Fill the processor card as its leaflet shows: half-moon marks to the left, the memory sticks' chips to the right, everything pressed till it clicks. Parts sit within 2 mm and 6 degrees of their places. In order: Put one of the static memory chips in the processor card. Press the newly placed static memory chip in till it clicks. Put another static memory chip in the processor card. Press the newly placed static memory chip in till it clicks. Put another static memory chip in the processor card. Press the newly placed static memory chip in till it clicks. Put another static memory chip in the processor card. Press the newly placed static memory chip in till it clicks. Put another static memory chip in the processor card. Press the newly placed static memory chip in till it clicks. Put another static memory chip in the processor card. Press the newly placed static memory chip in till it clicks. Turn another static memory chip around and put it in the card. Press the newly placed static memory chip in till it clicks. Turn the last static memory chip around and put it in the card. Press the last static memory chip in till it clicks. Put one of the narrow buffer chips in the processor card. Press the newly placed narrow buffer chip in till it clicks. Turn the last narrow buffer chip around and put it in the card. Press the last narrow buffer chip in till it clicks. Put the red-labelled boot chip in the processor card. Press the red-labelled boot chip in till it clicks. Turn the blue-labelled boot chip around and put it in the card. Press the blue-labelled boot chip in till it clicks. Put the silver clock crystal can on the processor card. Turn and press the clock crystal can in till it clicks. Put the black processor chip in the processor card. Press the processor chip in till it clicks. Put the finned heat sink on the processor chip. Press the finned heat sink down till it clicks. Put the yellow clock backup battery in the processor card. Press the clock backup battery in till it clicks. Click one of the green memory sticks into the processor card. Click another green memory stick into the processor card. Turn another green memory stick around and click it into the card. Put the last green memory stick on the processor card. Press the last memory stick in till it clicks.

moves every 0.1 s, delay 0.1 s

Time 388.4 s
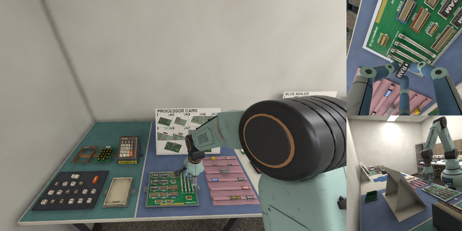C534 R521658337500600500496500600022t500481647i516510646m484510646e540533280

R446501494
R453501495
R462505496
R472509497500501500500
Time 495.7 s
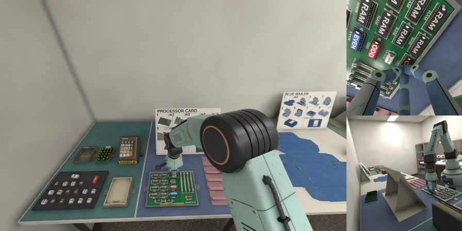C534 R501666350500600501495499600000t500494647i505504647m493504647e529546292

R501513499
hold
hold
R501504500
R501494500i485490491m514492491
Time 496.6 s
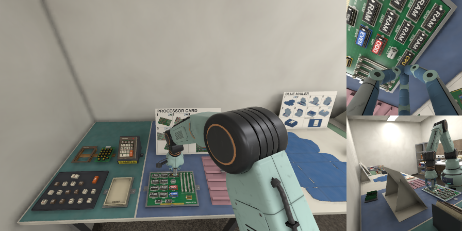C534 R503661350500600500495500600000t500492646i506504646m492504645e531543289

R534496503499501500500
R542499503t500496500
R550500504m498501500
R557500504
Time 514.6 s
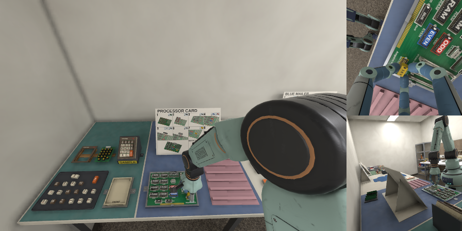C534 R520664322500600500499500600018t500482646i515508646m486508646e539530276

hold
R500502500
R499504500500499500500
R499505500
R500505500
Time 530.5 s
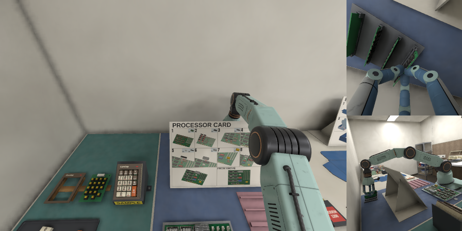C534 R584638396502599510401500516000t500492646i504505645m493505644e567567305

hold
hold
R499497500
R499492500
R498484501
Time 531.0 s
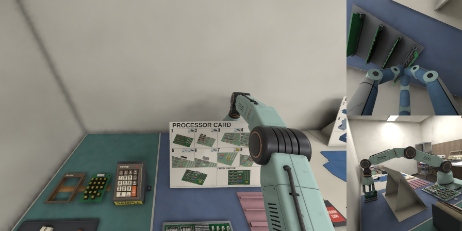C534 R584637396502599510401500516000t500492646i504505645m493505644e567567305

R496475501501499500500
R491465500501498500500
R486455500502497500500
R480449498502497500500
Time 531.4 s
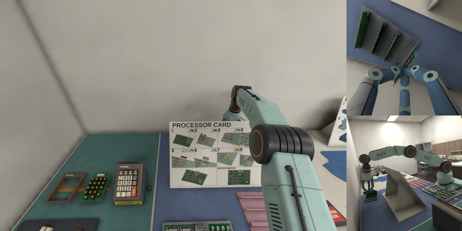C534 R582627396502599511401500515000t500492646i504505645m493505644e565564304

R476445495503497500500
R473442490503498500500
R473443485503499500500
R474446481504500500500t500524483i475481476
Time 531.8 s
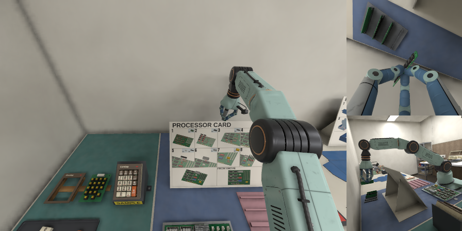C535 R572603394501599516401500511000t500492646i504505645m493505644e561556299

R476449477504501501500
R478453474503502502500
R481459475503503502500
R486468480502503502500
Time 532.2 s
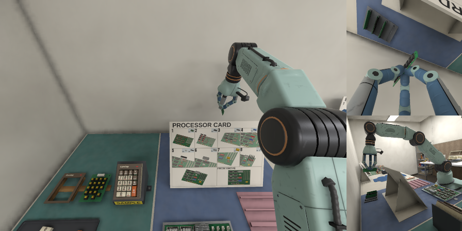C534 R561580385501598522401498512000t500492645i504505645m494505644e556541287

R490476484501502502500
R494487490501501501500
R496492494
hold
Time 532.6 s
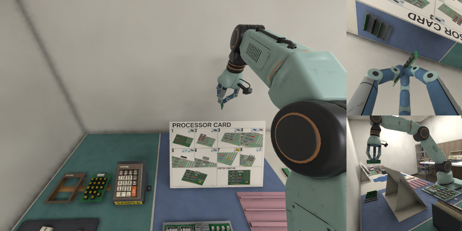C534 R556569377499597525401495515000t500492645i504505645m494505644e554534279

hold
hold
Ri476480477 B495499500
B484497500
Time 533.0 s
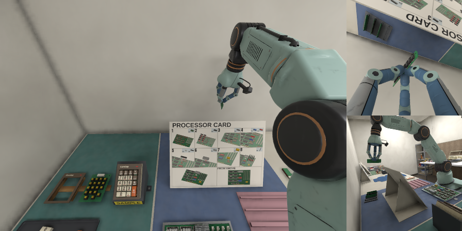C535 R556569377499597525401495515000t500492645i504505645m494505644e554533278

B469495500
B456493499
B450492499
B452492499
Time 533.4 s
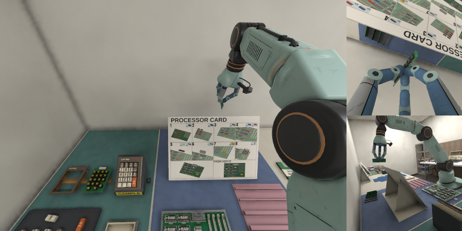C535 R556569377499597524401496515000t500492645i504505645m494505644e554533278

B459493500
B472495500
B489498500
hold
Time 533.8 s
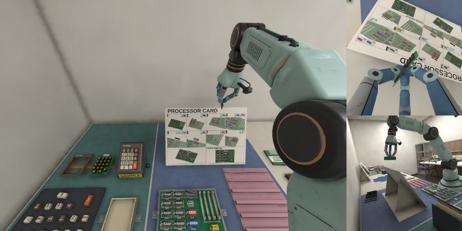C534 R556568377499597525401495515000t500492645i504505645m494505644e554533280

R499502504
hold
hold
hold
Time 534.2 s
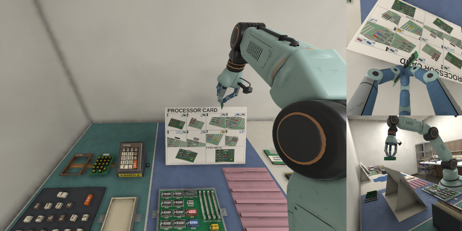C535 R556569377499597525401495515000t500492645i504505645m494505644e554533278

hold
hold
hold
R499502497
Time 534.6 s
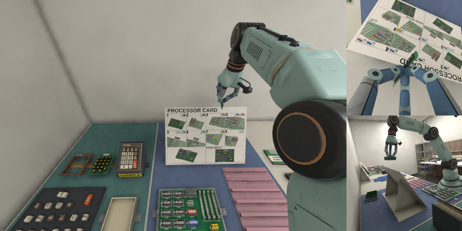C534 R556568377499597525401495515000t500492645i504505645m494505644e554533278

R498505494t500525483i477480478
R496509488499499500500
R493514482499498499500
R490521474499498499500
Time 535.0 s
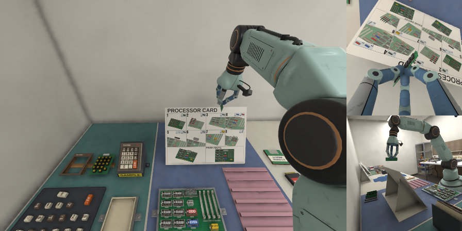C534 R555571374499597524401496515000t500492645i504505645m494505644e553531275

R487527466498497499500
R485532459497497499500
R483536454497496499500
R482537452497496499500
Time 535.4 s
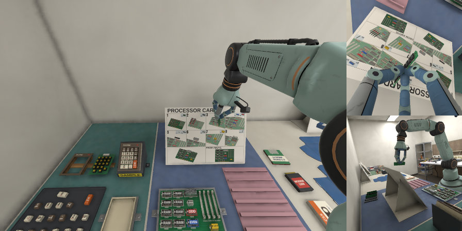C534 R549583360500598522401498511000t500492645i504505645m494505644e552522260

R482538451497496499500
R483538452497496499500
R483538453496496499500
R483538453496496499500
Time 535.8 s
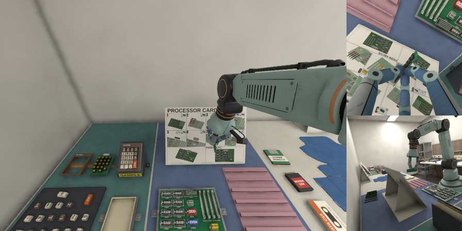C534 R542599339500598519400500505000t500492645i504505645m494505644e552517244

R482539453496496499500
R483539454497496499500
R484540456497497500500
R486540462497497500500
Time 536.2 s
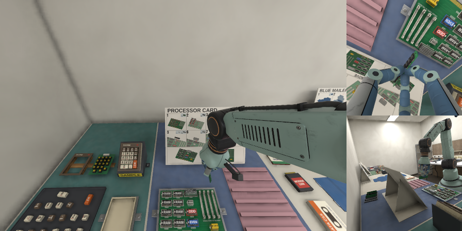C534 R534616319501599514400502498000t500492645i504505645m494505644e554515235

R489537470498497500500
R493531480498498500500
R496526488
R498517495
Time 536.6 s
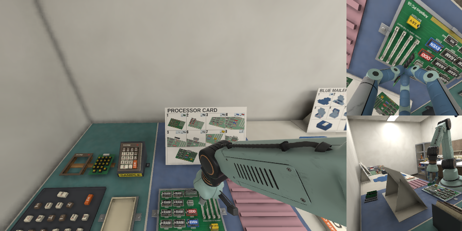C534 R529633305501599512400502494000t500492645i504505645m494505644e554516236

R500510498
R500504500t500525482i478479478
hold
hold
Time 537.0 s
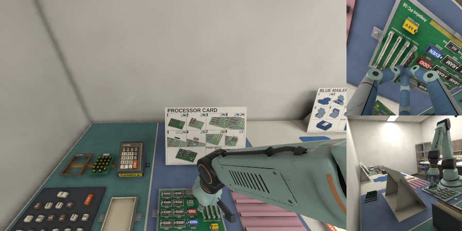C534 R528638304501599511400502494000t500492645i504505645m494505644e553516239

hold
hold
R500501500500500499500
R501502500
R501503500
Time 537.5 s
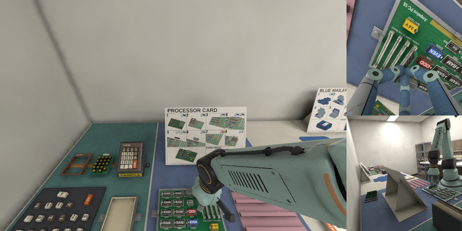C534 R528638304502599511400502494000t500492645i504505645m494505643e553516240

R500504499
R500505499
R500505500
R500504501500501499500
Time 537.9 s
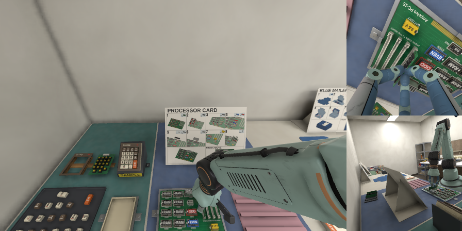C534 R528640304502599511400502494000t500492645i504505645m494505643e552516241

R500504500
R500503500500500500500
hold
hold
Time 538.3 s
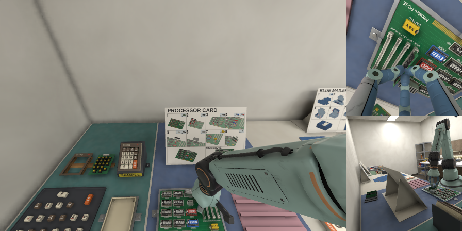C534 R529641304502599511400503495000t500492645i504505645m494505643e552517242

R501504500t500529478i474477473m528482474
R502506500t500532474i470475467m532480468
R501507500t500533473i469474465m532479466
R501509500
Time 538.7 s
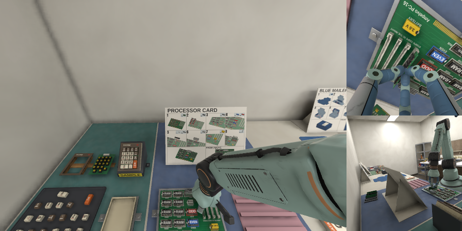C534 R529642304502599511400503495000t500493645i504505645m495506643e552517243

R501511500
R501513500t500530477i465477460
R501511499
R501511499m532479467
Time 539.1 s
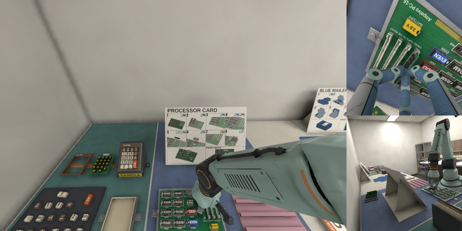C534 R529643304502599512400503495000t500493644i504506645m495506643e551517244

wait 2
R500507499t500526481i470479468m528481474
R500503499t500518489i478484481m520486485
Rt500507497i492494495m508495496
Rt500499500i501500500m500501500
